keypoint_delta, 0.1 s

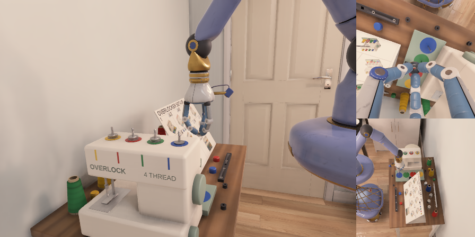R 60 193 657, 0 100 1, -50 1 -87, 11, tips 0 -14 145, 12 6 146, -12 6 145. Base. Camera 414, -1 23 97, 100 4 0

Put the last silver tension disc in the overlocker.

R484471460495501490506500509t500504498i493497496m507497496 B500500500
